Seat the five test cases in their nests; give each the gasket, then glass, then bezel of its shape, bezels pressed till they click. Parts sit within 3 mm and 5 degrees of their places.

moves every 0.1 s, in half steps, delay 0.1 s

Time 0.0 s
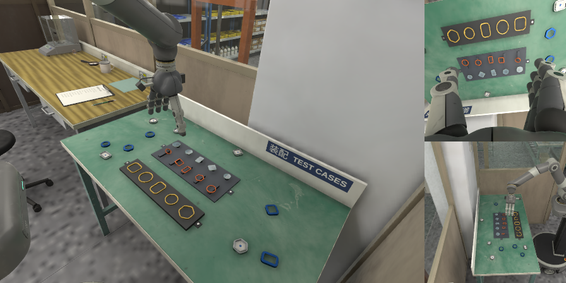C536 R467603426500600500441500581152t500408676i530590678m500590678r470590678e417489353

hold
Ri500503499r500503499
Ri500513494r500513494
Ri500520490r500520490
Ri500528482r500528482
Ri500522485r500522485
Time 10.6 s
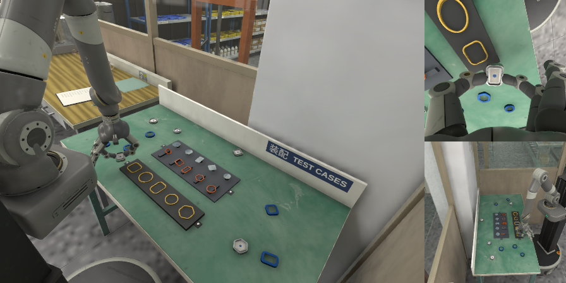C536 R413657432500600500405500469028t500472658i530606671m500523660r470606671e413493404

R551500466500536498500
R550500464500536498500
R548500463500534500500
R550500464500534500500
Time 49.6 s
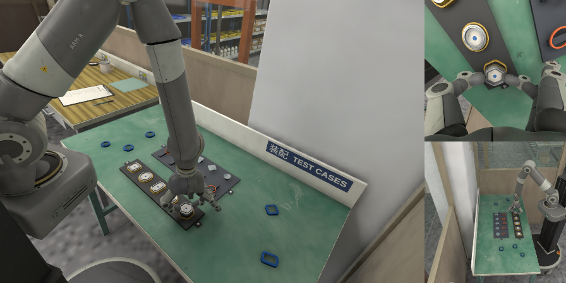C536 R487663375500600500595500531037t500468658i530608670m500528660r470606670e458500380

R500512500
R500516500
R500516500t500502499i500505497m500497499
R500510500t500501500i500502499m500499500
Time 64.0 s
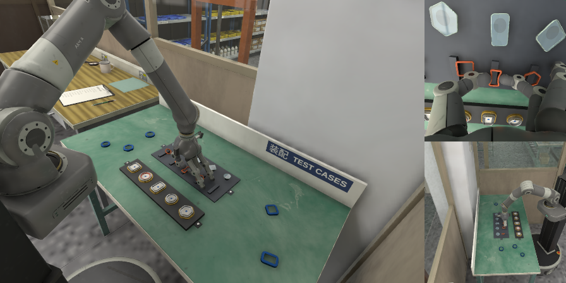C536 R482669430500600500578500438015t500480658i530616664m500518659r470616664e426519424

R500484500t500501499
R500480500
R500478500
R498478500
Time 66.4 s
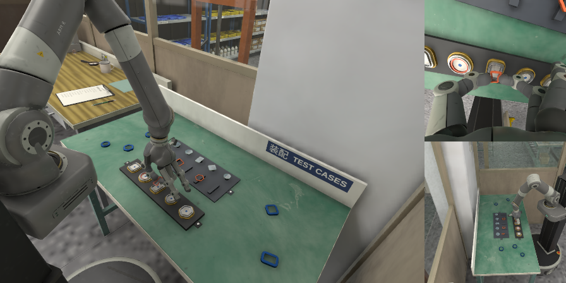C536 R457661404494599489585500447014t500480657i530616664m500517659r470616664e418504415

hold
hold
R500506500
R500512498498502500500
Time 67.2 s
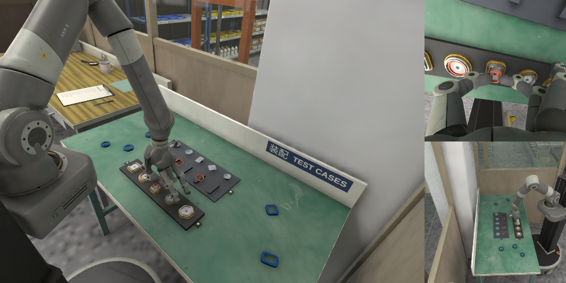C536 R457665403493599488585499447014t500480657i530616664m500517659r470615665e420507417

Rt500495501i500508493m500505501r500509493
Ri500507494m500505501
R500500500
Rt500498500
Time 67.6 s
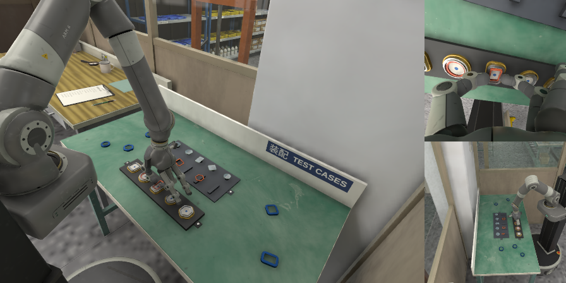C536 R457665403493599488585500447022t500476658i530624657m500522660r470624658e421507417

Rr500501499
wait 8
R500494500
R500488502502500500500
R500490510506500499500
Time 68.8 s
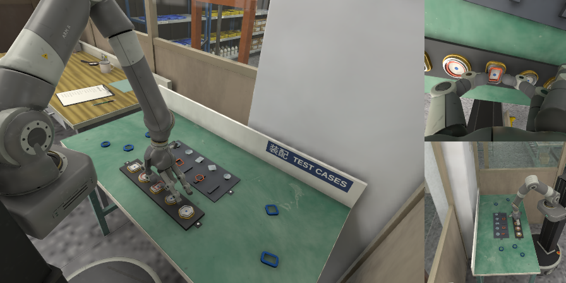C536 R457665403493599488585500447025t500475658i530625657m500523660r470625657e420507417

R501496518508500497500
R501498526511500492500
R500498533513500492500e509484480
R502498522511500494500e507488484
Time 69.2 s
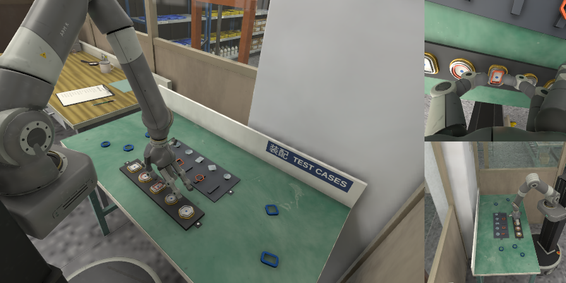C536 R458663407497600494585500447025t500475658i530625657m500523660r470625657e421503413

R503500514507500495500e510492490
R501506508e513498496
R500510502
R500510500
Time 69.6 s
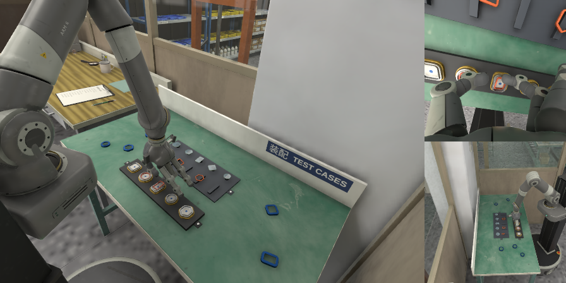C536 R458664411500600500585500447025t500475658i530625657m500523660r470625657e423502411

R500506500
hold
R498500498
R495500497
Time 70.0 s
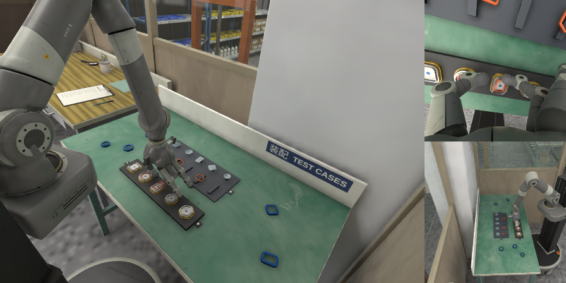C536 R458665411500600500585500447025t500475658i530625657m500523660r470625657e425503412

R495500495
hold
R499500496
hold
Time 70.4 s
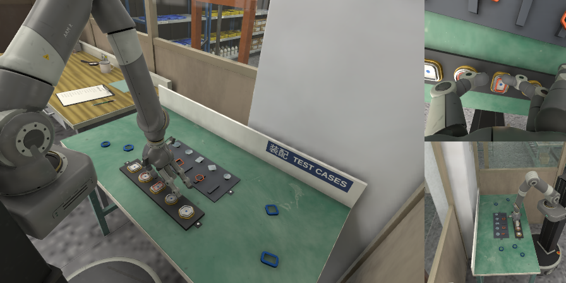C536 R457665410500600500585500447025t500475658i530625657m500523660r470625657e426502411

hold
R500500502
hold
R502492502
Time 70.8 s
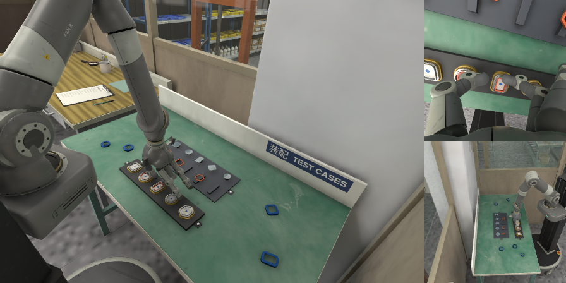C536 R457665410500600500585500447025t500475658i530625657m500523660r470625657e426503411

R502484498
R497478486
R498478476
R501484482
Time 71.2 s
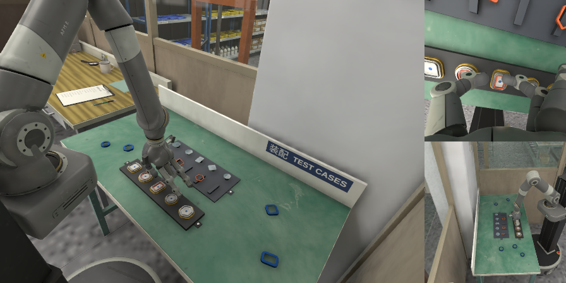C536 R457662409500600500585500447025t500475658i530625657m500523660r470625657e423500409

hold
hold
hold
R513498504500502500500t500496500m500504500
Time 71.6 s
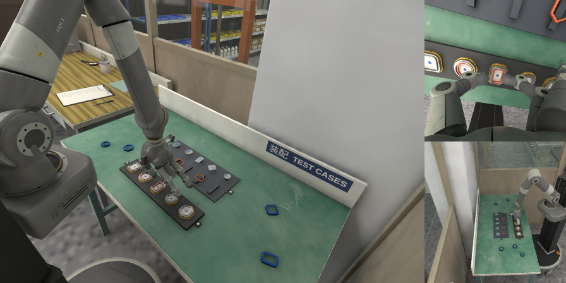C536 R457660407500600500585500447025t500475658i530625657m500523660r470625657e423498407

R528494507500504500500t500495500m500505500
R549488513500506500500t500495500
R566484518500508500500
R577486520500510500500
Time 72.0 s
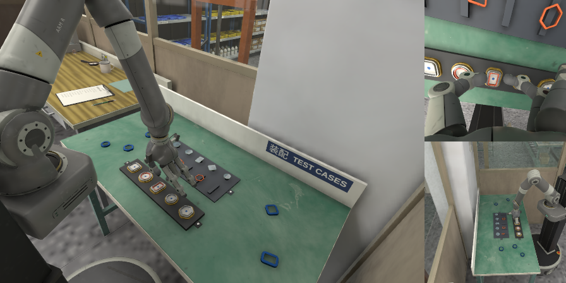C536 R463659409500600500583500444032t500472658i530625657m500527660r470625657e423499409

R581492522500510500500
R583498521500510500500
R584504523500510500500
R575514521500510500500
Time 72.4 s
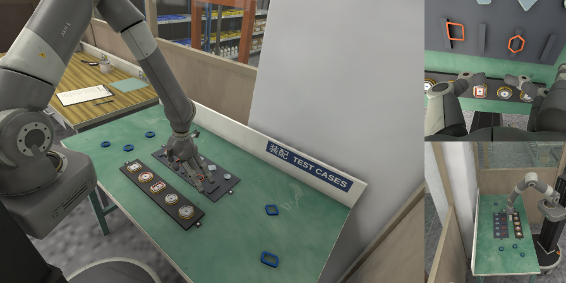C536 R481657413500600500579500438035t500470658i530625657m500528660r470625657e427505413

R564522517500508498500
R545528512502506498500
R526528507
R511518502
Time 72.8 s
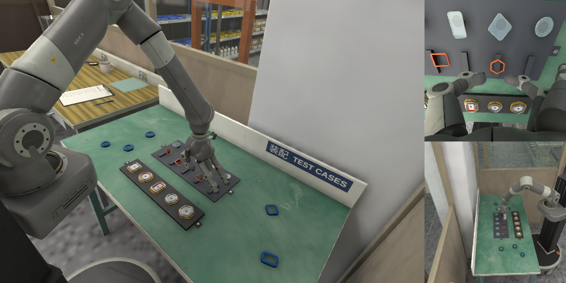C536 R495662417500600500574500433035t500470658i530625657m500528660r470625657e434515418

hold
hold
hold
R500506502
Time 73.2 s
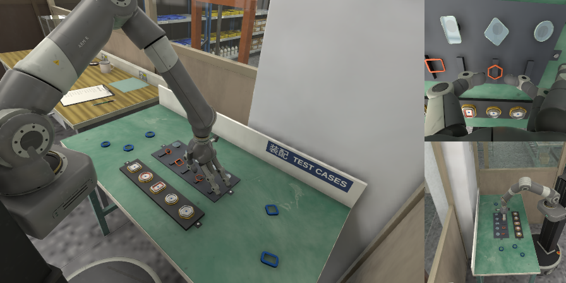C536 R497664418500600500574500433035t500470658i530625657m500528660r470625657e436517418

R500512502
R500516500
R500516498
R500512498
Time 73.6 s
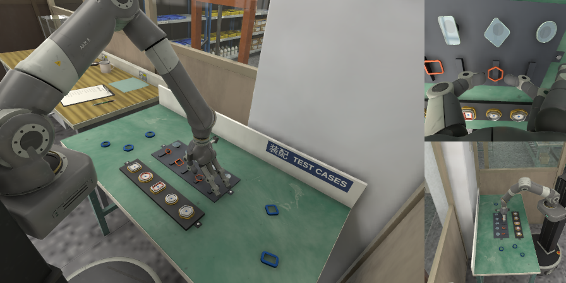C536 R497667418500600500574500433035t500470658i530625657m500528660r470625657e438519419

R500508500
hold
hold
Rt500506500m500496500
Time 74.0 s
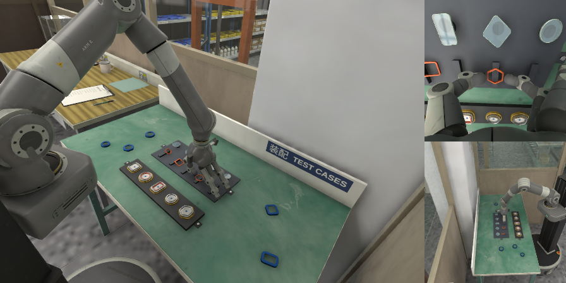C536 R497668418500600500574500433035t500470658i530625657m500528660r470625657e438519419

Rm500495500
Rt500505500m500495500
Rt500501500i500498502m500499499r500498502
Ri500495504m500499499r500495504
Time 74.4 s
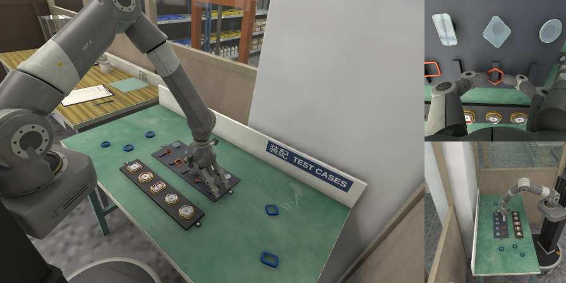C536 R497668418500600500574500433025t500475658i530625657m500523660r470625657e438519419

Ri500493505r500494505
Ri500494505
Rt500501500i500496503r500496503
Rm500499500
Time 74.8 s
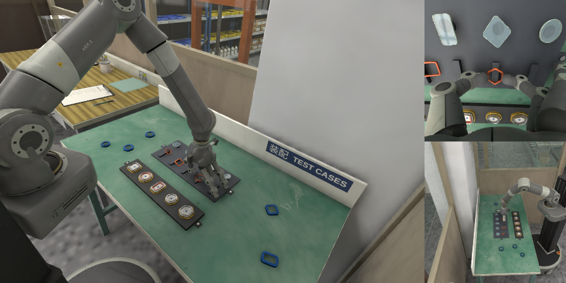C536 R497668418500600500574500433025t500475658i530618662m500523659r470619661e438519419

Ri500498502r500497502
hold
Rm500499500r500499501
R500494500
R500490500t500501499
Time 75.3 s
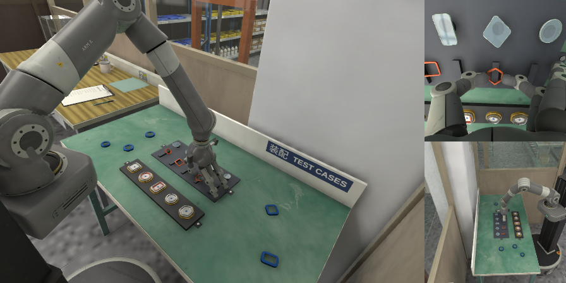C536 R497668418500600500574500433023t500475658i530616664m500522659r470616664e438519419

R500484500
R500480500
R500478500t500501500
R500478500
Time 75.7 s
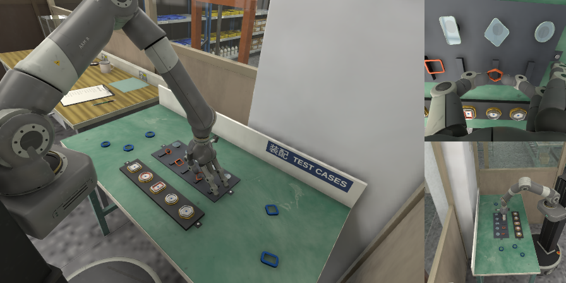C536 R497664418500600500574500433022t500476657i530616664m500522659r470616664e437517419

R500486500
Rm500499500
R500502500498500500500
hold
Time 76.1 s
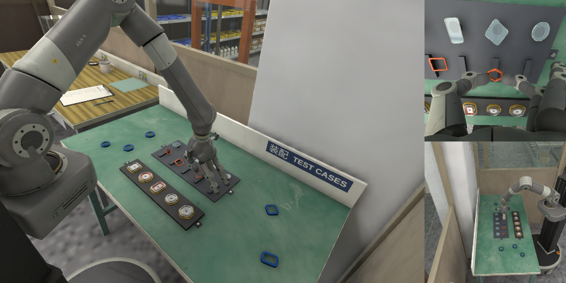C536 R497662418500600500574500433022t500477657i530616664m500521659r470616664e435515418

Ri500501499
Rr500501499
Ri500502498r500502498
Ri500503498r500503497
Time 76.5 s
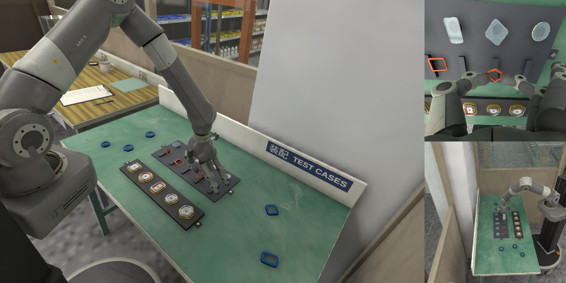C536 R497662418500600500574500433021t500477657i530616664m500521659r470616664e435515418

Ri500503497r500503497
R499496494500498500500m500501501r500503498
R498492488500492500500i500502498r500503498
R494486479500484500500
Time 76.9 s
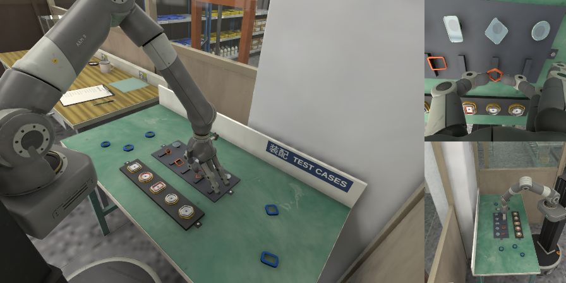C536 R496661417500600500575500434021t500477657i530616664m500521660r470620661e435515418

R492480469498478500500i500507494r500501499
R491480461496472499500
R488484457496468499500r500501499
R488490455496468501500
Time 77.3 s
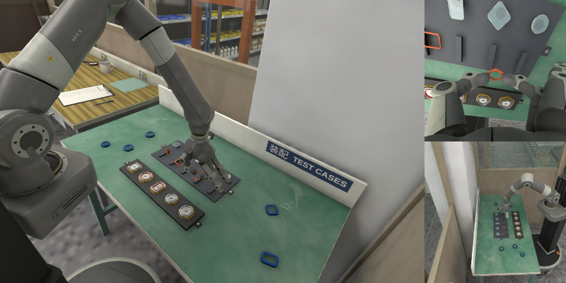C536 R494657408501600498588498453022t500477657i530620662m500522660r470621659e436508412

R489496453496468501500
R489500453496468501500
R487500454494468501500
R490500455496468501500
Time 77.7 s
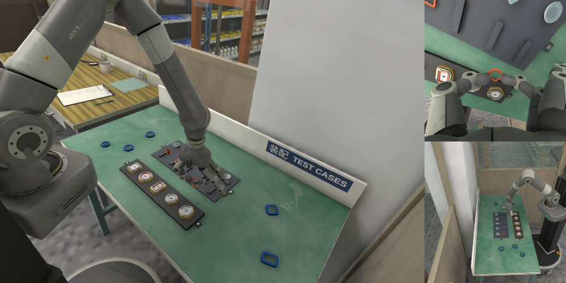C536 R492657399502600495596497473022t500477657i530620661m500522660r470622659e438504407

R488500455496468501500
R489500453494468501500
R490500455494468503500
R490500455494468503500
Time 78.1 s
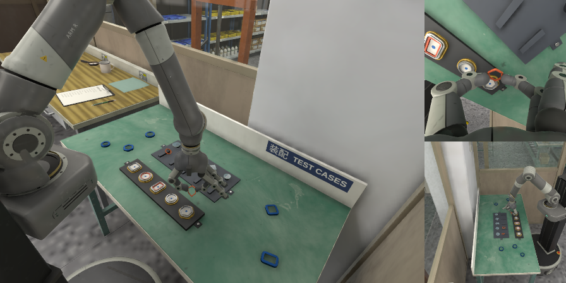C536 R490657389503600492600497499022t500477657i530620661m500522660r470622659e441501401

R490502455496468501500
R488508455496472501500
R489512461496474503500
R495516472496480503500r500501500
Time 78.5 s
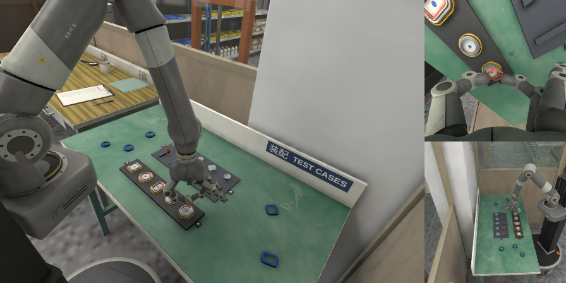C536 R487658378503599490597499525022t500477657i530620661m500522660r470622659e447499393

R497520482498488500500
R496516491498494500500
hold
R500500500500500500500r500500499
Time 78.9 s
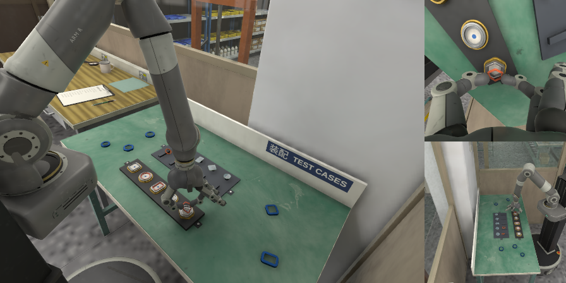C536 R487661375503599489595500531022t500477657i530620661m500522660r470623659e450500392

hold
Rr500500499
Rr500501500
hold
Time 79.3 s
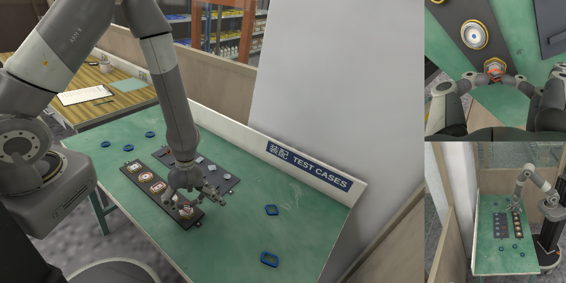C536 R487661375504599489595500531022t500477657i530620661m500522660r470622658e450500391

R500502500
R498508500498500500500
R498514500498500498500
R500516500
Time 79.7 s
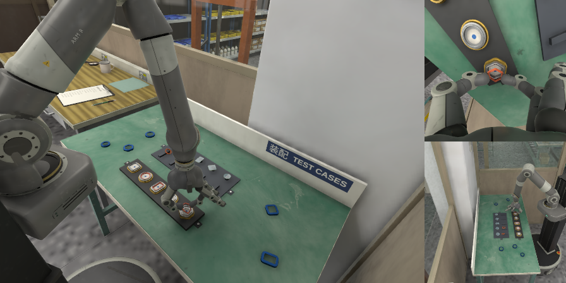C536 R487663375504599488595500531022t500477657i530620661m500522660r470623659e451501392

R500514498i500505496r500501499
R502510498t500498500m500502500
Rt500495500m500505500
Rt500494500m500506500r500501499
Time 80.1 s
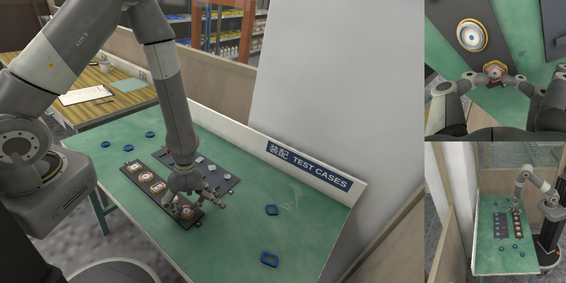C536 R487665375504599488595500531023t500476657i530623658m500522660r470623658e453503393

Rr500501499
hold
hold
hold
Rt500499501
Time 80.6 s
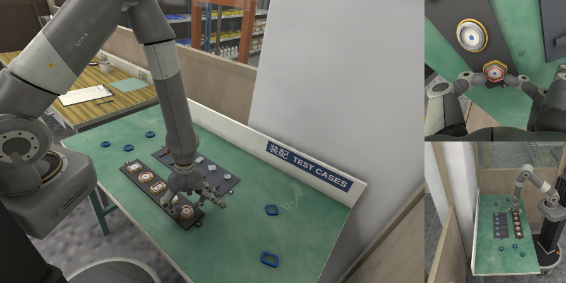C536 R487665375504599488595500531034t500470658i530624657m500528660r470624657e453503393

hold
hold
hold
hold
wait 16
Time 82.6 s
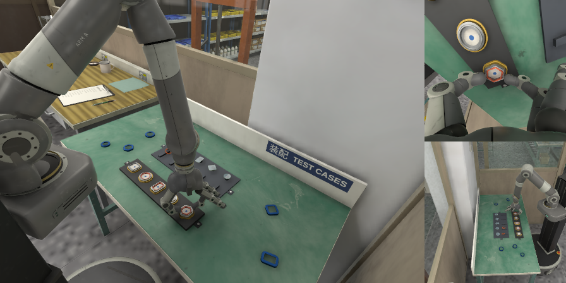C536 R487665375504599488595500531035t500470658i530624657m500528660r470625657e453503393

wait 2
R500496500
R498492500t500505500m500496500
R493494497502500502500t500506500m500495500
R489498496505502503500m500495500
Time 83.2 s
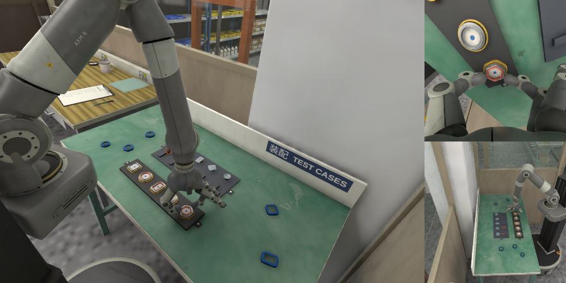C536 R486664375504599488595500531031t500472658i530624657m500526660r470625657e452502393

R485500495509504502500m500495500
R480500493511506502500t500502500m500495500
R478498492511506504500t500502500
R479498494511504504500t500503500
